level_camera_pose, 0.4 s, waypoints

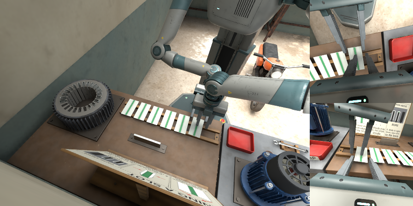R 235 647 439, -35 42 -84, -92 0 39, 60. L 240 634 392, 5 100 -2, 92 -5 -39, 32. Base. Camera 670, 2 77 63, 100 -2 0
R559662360465542416408500539060 L560659348505600498592495461032 B500500500

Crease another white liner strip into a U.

R558663358465542416408500539060 L561661348505600498592495461032
